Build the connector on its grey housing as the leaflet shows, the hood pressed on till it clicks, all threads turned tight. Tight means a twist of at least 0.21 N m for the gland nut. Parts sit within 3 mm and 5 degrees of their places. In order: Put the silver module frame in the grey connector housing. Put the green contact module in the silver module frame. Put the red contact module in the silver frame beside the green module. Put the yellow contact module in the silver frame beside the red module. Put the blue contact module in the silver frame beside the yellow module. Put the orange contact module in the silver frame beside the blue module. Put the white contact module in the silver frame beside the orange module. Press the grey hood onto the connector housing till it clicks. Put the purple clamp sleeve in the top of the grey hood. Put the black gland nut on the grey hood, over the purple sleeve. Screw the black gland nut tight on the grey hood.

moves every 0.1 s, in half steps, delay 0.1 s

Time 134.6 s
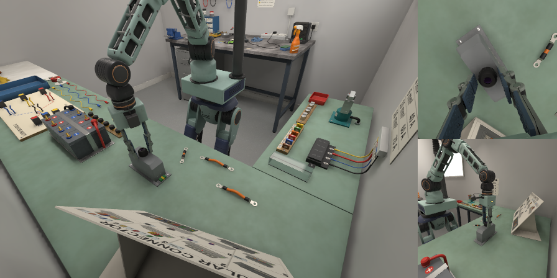C538 R436609380500600501569500572042e473486439

R500500500499396498500e477496513
R500500500499398498500
R500500500500414500500
R500498500500438500481
R500498500500478500500
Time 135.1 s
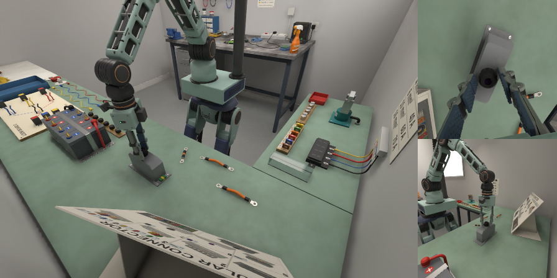C538 R436608380500600501493499600041e467485442

R500500500500522500500
R500502497500564500500
R500502497500592500500
R500502497500602500500e532502485
R502502496500604500500
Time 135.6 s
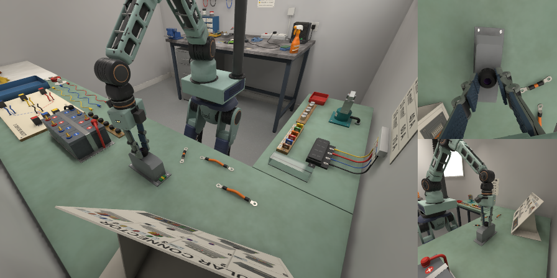C538 R435608380500600500549499587032e472486440

R502502496501606502500
R502502496501604502500
R502502496500604500500
R501502494498606501500e532510483
R501502494501606502500
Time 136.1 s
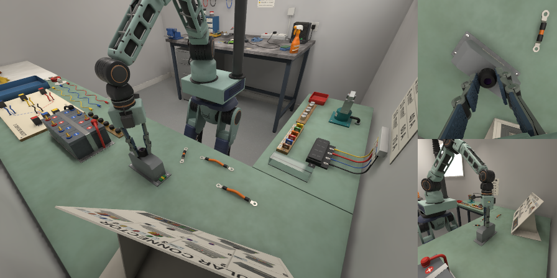C538 R435608380501600500600499497032e479487436

R501502494501606502500
R501502494500604503500
R501502494500606503500
R501502494501604502500e538518480
R501502494501606502500
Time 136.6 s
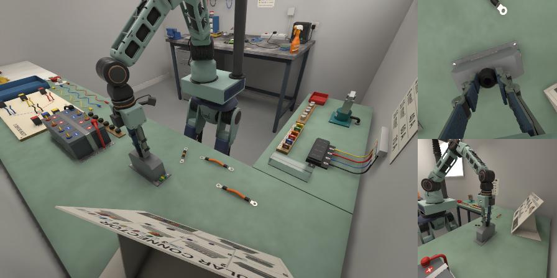C538 R436608380501600500553499415032e487490432

R499504496502606503500
R499504496502604503500
R499504496502606503500
R499504496501606502500e534526479
R500504497503606500500
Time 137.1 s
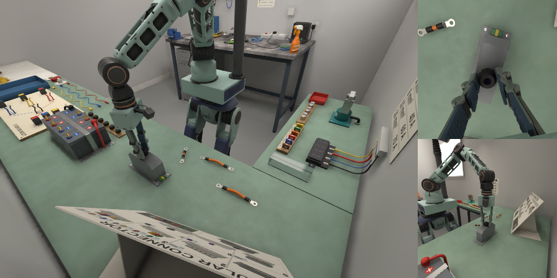C538 R436608380500600500459500409031e495495427

R500504497503604500500
R500504497503606500500
R500504497503608500500e530532479
R502504499503606500500
R502504499500604500500
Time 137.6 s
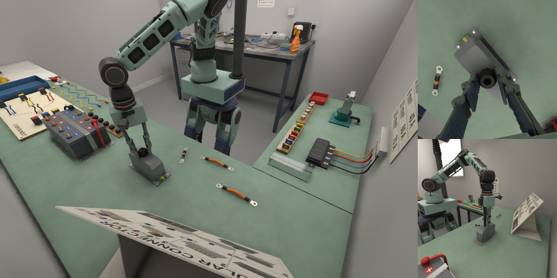C538 R435608380500600500403500474031e503502423

R502504499500588500500e522530486
R502504499502568499500
R502504499503540500500
R503504498500514500500
R503504498500504500500
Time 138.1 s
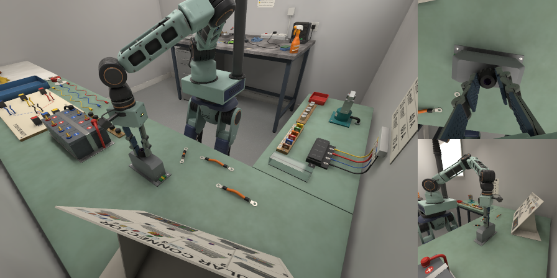C538 R435608380500600500403500525031e506507421

hold
R500500500
hold
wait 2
R502502499500484500510
R503504498500464500500
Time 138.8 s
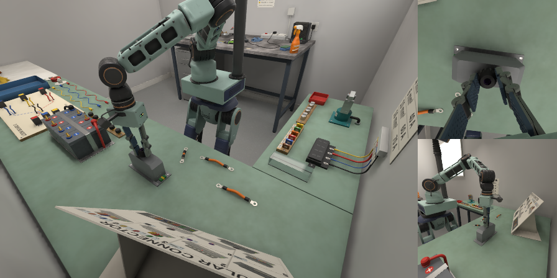C538 R435608380500600500402500521033e505506421

R502502499500436500500
R500500500498412501500
R500500500497398500500e480474513
R500500500499398498500
R500500500500398500500
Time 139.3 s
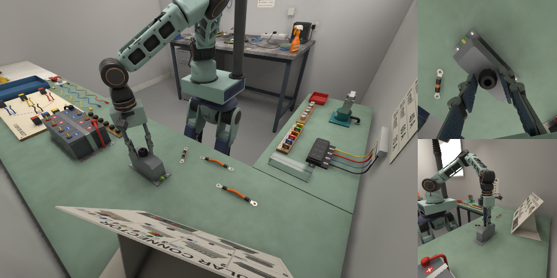C538 R436609380500600500423500436042e500500424

R498498501500398500500
R500498500499396498500
R500500500499396498500e474480515
R500500500500396500500
R500500500500396500500
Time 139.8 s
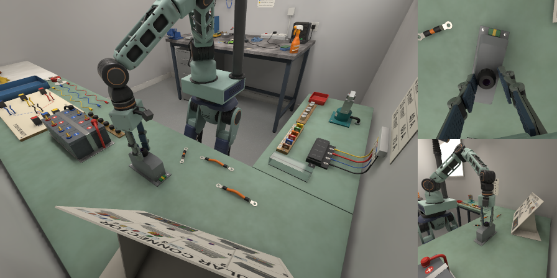C538 R436609380500600501502501400042e493494428

R500498500499398498500
R498498501499398498500
R498500501499398498500e474486515
R500500500499398498500
R500500500500396500500
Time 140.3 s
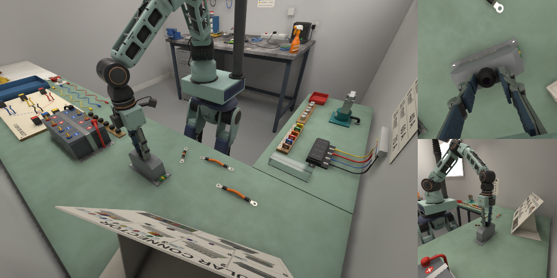C538 R436609380500600501589500455042e485490433

R498500501500398500500
R500500500499400498500
R499498498499396498500
R500500500499398498500e477494513
R500500500499398498500
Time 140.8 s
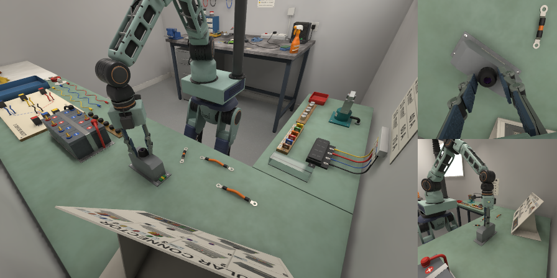C538 R435609380500600500592500539042e477487437

R500500500500396500500
R497498500498396501500
R500500500499398498500
R501500502499400498500
R500500500500414500500
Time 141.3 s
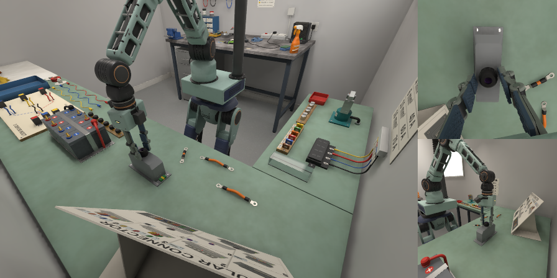C538 R436609380500600500519500598042e469486441

R500500500500436500482e489500506
R500500500500478500500
R500500500500522500500
R500500497500564500500
R500500497500592500500
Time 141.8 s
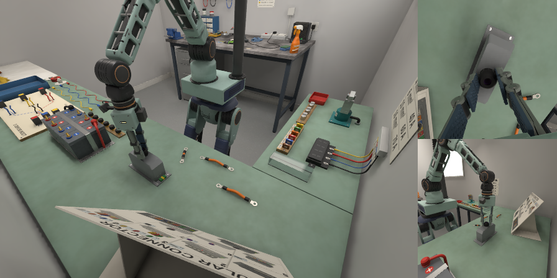C538 R435609380500600501514499599032e469486441

R500500497500602500500
R502500496500606500500e533504484
R502500496501606502500
R502500496501606502500
R502500496501606502500
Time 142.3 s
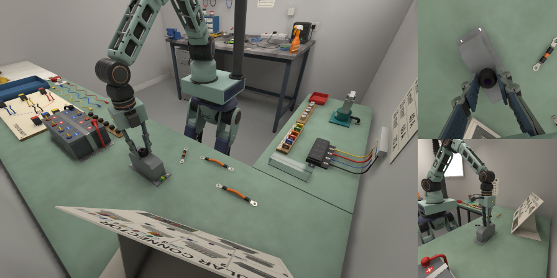C538 R435609380500600501590500544032e476487437

R501500494500604500500
R501500494498606501500e532510483
R501500494500606503500
R501500494501606502500
R501500494501604502500
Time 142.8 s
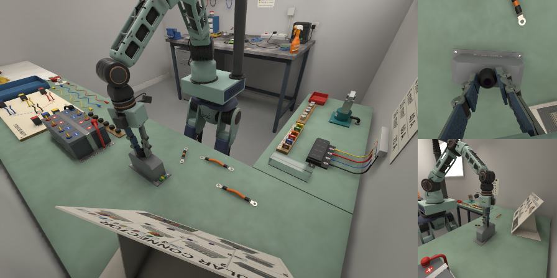C538 R436609380501600501586500450032e484489433

R501502494500604503500e536514482
R501502494500606503500
R499502496502608503500
R499502496502606503500
R499502496502606503500e535524480
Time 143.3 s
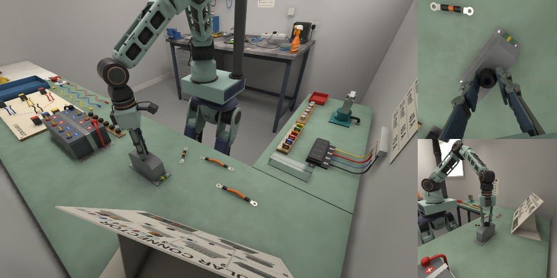C538 R436609380501600500506500400032e492493429

R500502497501604502500
R500502497501606502500
R500502497503606500500e534530479
R500502497503606500500
R500502497503606500500
